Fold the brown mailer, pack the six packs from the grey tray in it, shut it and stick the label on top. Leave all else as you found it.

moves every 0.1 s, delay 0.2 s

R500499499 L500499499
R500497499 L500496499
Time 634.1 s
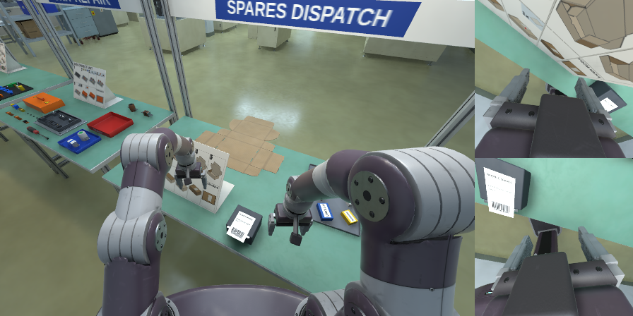C544 R539654318500600499600500501094e544540277 L450670378500600501600500501095e451570322 E500544

R500490499e500491501 L500490499e500492500
R500482499e500483501 L500482499e500483501
R500477498e500478500 L500476499e500478500
R500475498e500478498 L500474498e500478499
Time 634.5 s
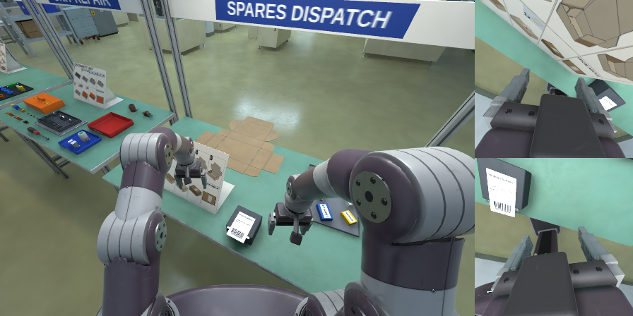C544 R539653318500600499600500501094e544540276 L450670378500600501600500501095e451570322 E500544

R500476499e500479499 L500476499e500479499
R500478499e500480500 L501478499e500480501
R500480499e500480502 L501480499e500480501
R500485499e499481506 L500485499e500483502
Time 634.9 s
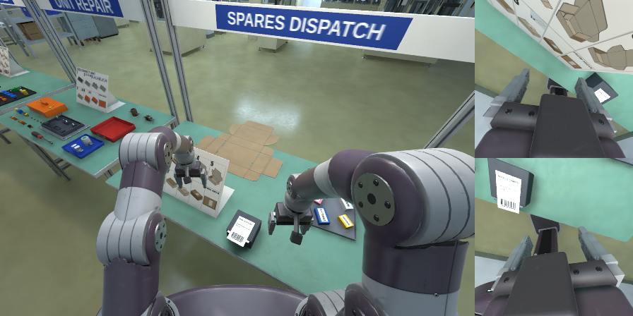C544 R539652318500600499600500501094e544540276 L450669378500600501600500501095e451569322 E500544

R500492499e499489506 L500492499e500491502
hold
hold
hold
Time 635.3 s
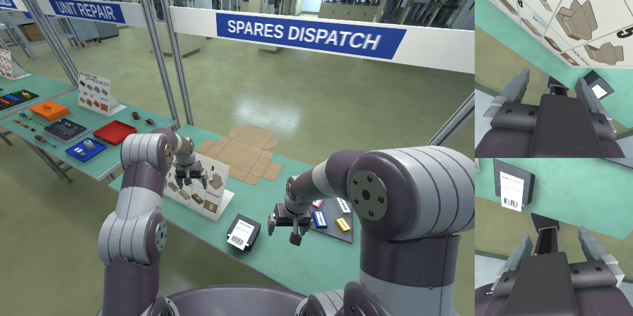C544 R539654318500600499600500501094e544541277 L450671378500600501600500501095e451570322 E500544

hold
R504497506500500501489 L499492486500500499489
R507496514500500502478 L498485473500500498478
R509495519501500503500 L498479464500500497500
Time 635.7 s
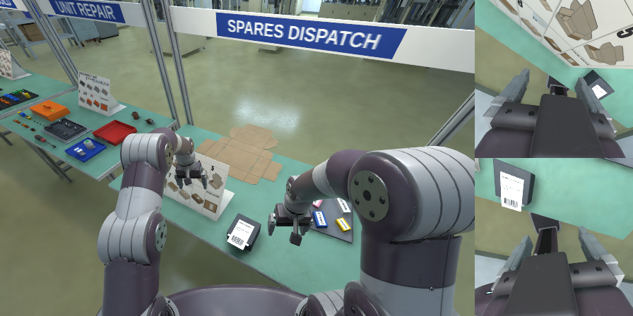C544 R539654318500600499600500501094e544540277 L450670377500600501600500501095e451570322 E500544

R510494521501500504490 L498476459500500496490
R511493523501500504500 L498475455499500496500
R511494523501500503489 L498475455499500496489
R510494523501500503500 L498476457498500496500
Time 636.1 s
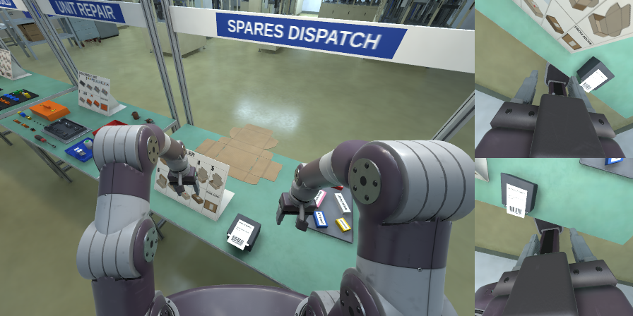C544 R543651327494600499600506501062e546541281 L449661362505600502600495501063e449558312 E500544

R509494522501500503489 L497478460498500496489
R508495518501499502500 L498481466499500497500
R506496513501500502500 L499485473499500498500
R503498507 L499491484
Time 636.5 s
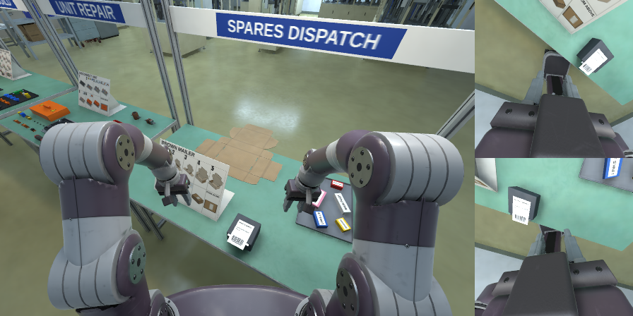C544 R547649337490599500599510501040e549543288 L448652347510599501599490501041e448546296 E500544

R501499501500500500500 L499497494499500499500
hold
hold
hold
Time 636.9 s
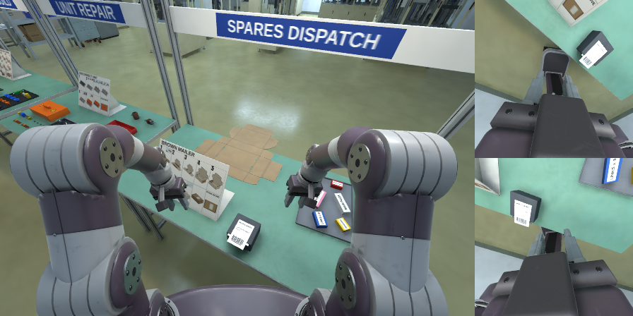C544 R548649341488599500599512501040e550544290 L448649340512599501599488501041e447542290 E500544

hold
L501498497
R500498497 L501498497
L500498498
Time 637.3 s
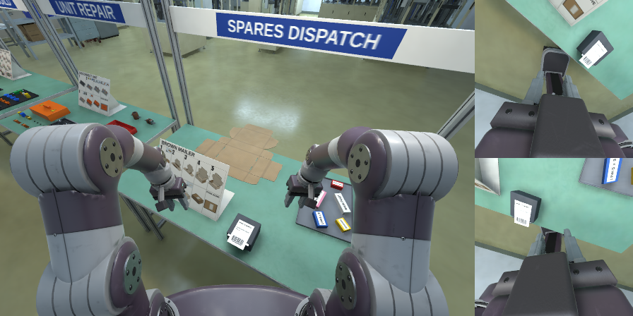C544 R548649340488599500599512501040e550544290 L448649339512599500599488501041e447542290 E500544

hold
hold
hold
E500513
E500535
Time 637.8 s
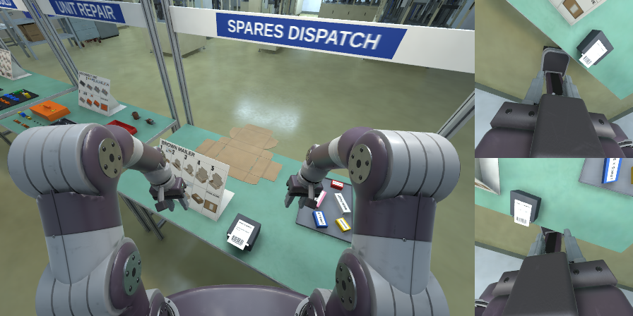C544 R548648340488599500599512501040e550544289 L448648339512599500599488501041e447542289 E500544

E501553
E501554
E501537
hold
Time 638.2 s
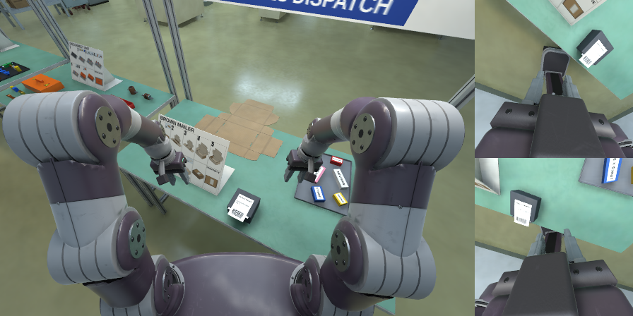C553 R548645342488599500599512501040e550541291 L448645341512599500599488501041e448539291 E500553

hold
hold
hold
hold
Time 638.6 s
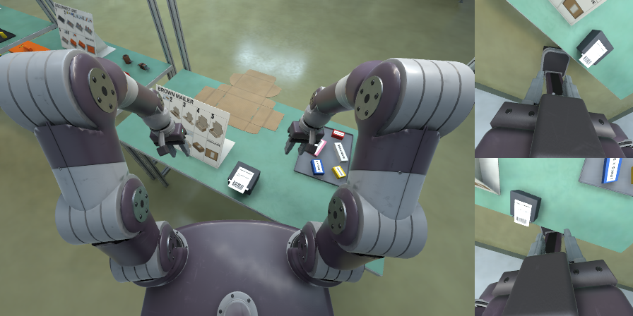C558 R549643344488599500599512501040e550539293 L449643343512599500599488501041e448537293 E500558

hold
B501501500
B504503497
B509507494
B515513490
B522518486
B528522482
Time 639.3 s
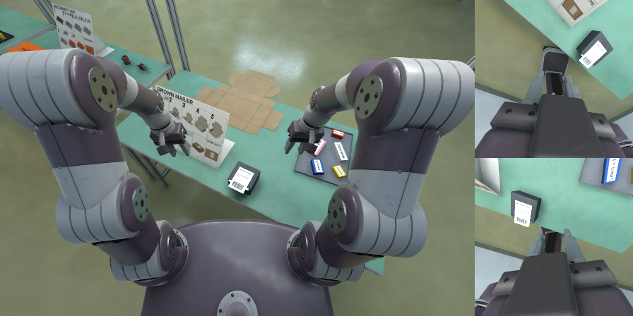C558 R548643344488599500599512501040e549539294 L448642343512599501599488501041e447537294 E500558

B532526479
B537529476
B542533473
B545536471
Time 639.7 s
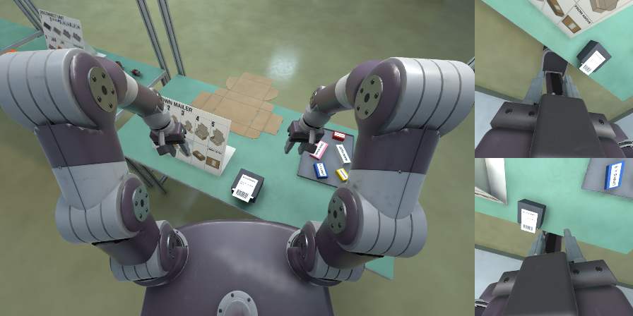C558 R549643344488599500599512501040e549539295 L448643343512599501599488501041e446537296 E500558

B549538468
B552540466
B554541466
B556543464
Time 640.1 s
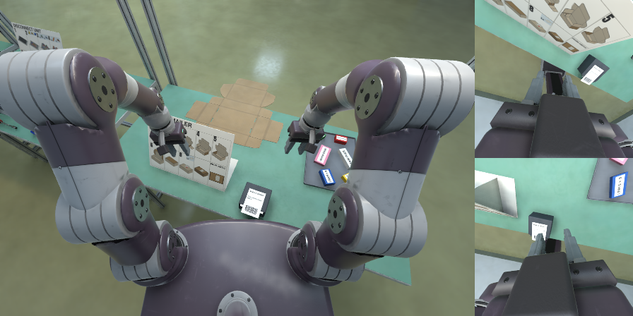C558 R549643344488599500599512501040e550539294 L448643343512599501599488501041e447537294 E500558

B556543464
B556544464
B555544464
B554543465
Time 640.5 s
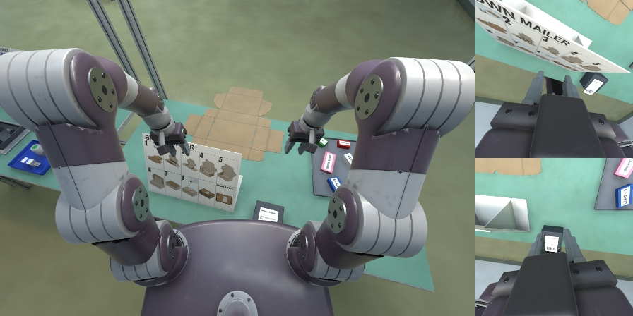C558 R549643344488599500599512501040e550539293 L449643343512599500599488501041e448537293 E500558

B552540467
B550538468
B547536470
B542533472
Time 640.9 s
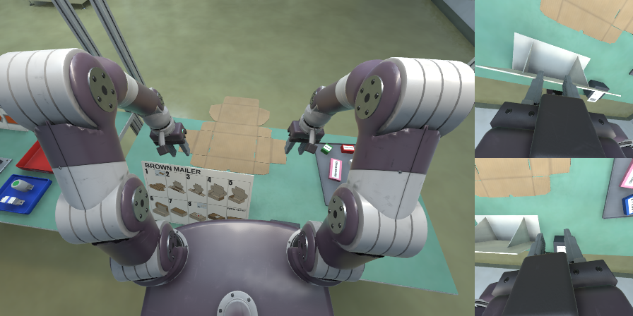C558 R549643344488599500599512501040e551539293 L449643343512599500599488501041e448537293 E500558

B538530475
B533526479
B528523482
B522518485
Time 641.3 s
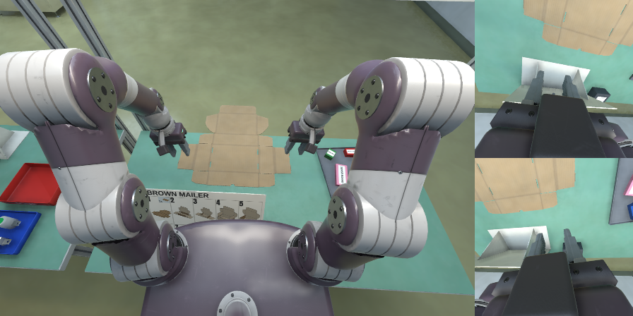C558 R549643343488599500599512501040e551538292 L449643342512599500599488501041e448537292 E500558

B516513489
B510508494
hold
hold
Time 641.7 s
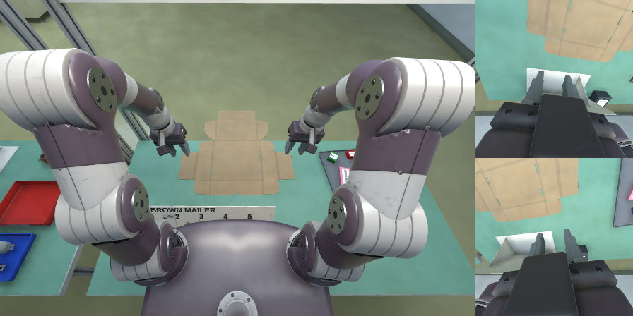C558 R549643343488599500599512501040e551538291 L449643342513599500599487501041e449536292 E500558

hold
hold
hold
hold
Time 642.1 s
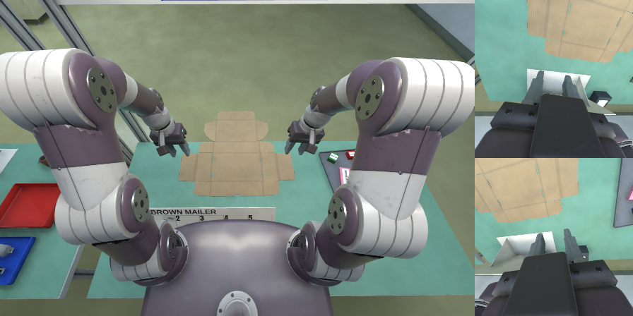C558 R549643343488599500599512501040e550538293 L448643343512599500599488501041e447537293 E500558

hold
hold
hold
R500510498 L500510498
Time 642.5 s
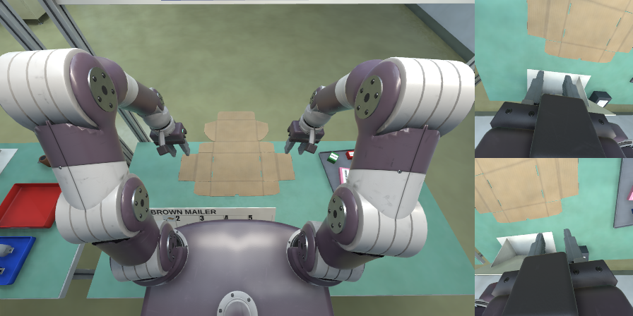C558 R549643344488599500599512501040e550539293 L449643343512599500599488501041e448537293 E500558

R499523499 L499522498
R499530500 L499530499
R499534500 L499534499
R499537499 L499537498
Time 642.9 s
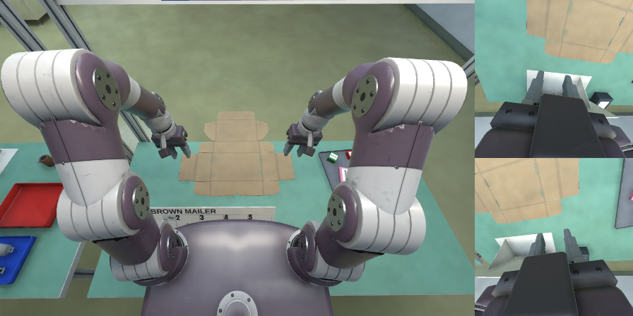C558 R549648344488599500599512501040e550541297 L448648343512599500599488501041e447539297 E500558

R499537498 L499537497
R499538498 L499538497
R498538498501499500500 L499537498
R498536499 L499535498
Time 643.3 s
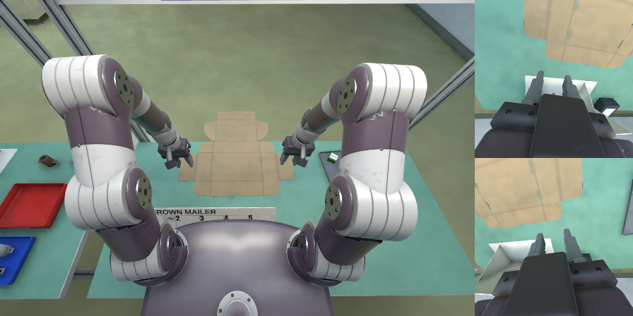C558 R548664343488599499599512501040e551549306 L448664342512599500599488501041e446547307 E500558

R499532499 L499532498
R499526499 L499527498
R499520499 L500520498
R500510498 L500510498
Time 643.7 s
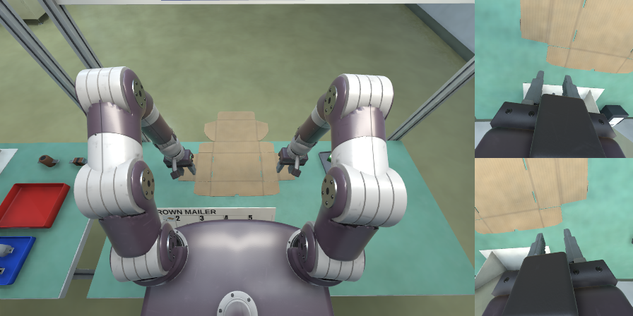C558 R548680343488599499599512501040e552559314 L448680342512599500599488501041e444558316 E500558

R500502499
hold
R500499499
hold
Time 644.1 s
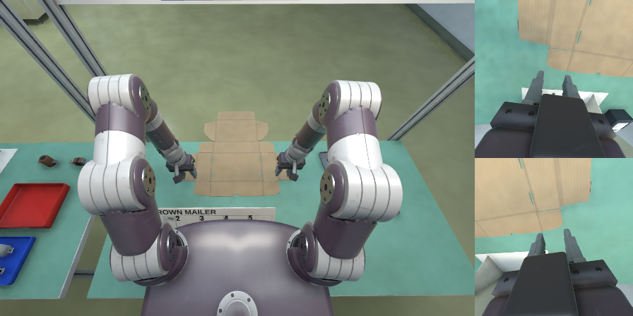C558 R547686343488599500599512502040e552564317 L447686341512599500599488501041e443562319 E500558

hold
R500499500
R500499500 L500500500
hold
hold
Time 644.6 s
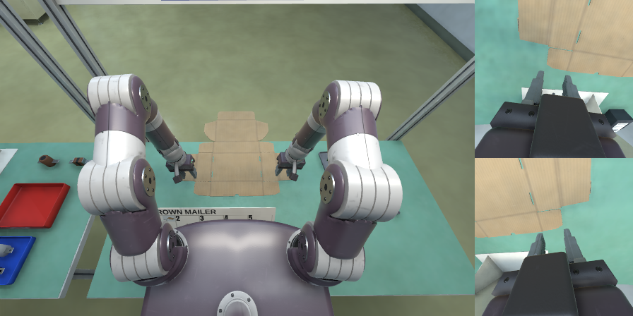C558 R547686343488599500599512502040e552564317 L447686342512599500599488501041e443562319 E500558

hold
R501517497 L501515498
R501534495 L502532498
R502544495 L503542499
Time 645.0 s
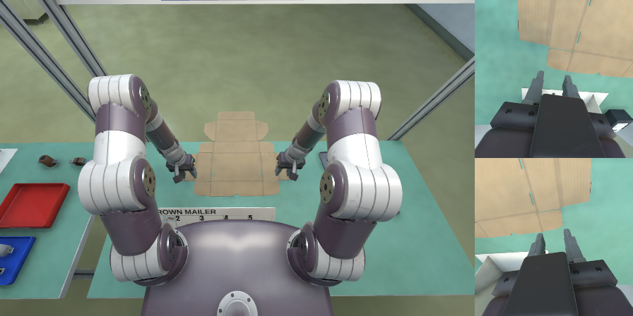C558 R547687344488599500599512502040e552564317 L447687342512599500599488501041e443563319 E500558

R502547494 L503545499
R502544494 L502542499501499500500
R501538494 L502536498
R500527495 L501525498
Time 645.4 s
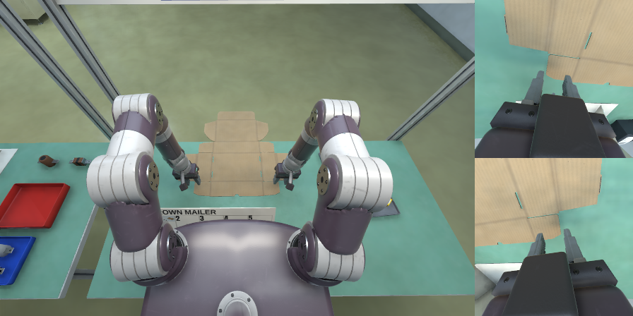C558 R548706341488599499599512502040e553579322 L449706341512599499599488501041e443578324 E500558

R500517497 L501516498
R499510499 L501509500
R499507499 L501507500
R499507500 L501505499
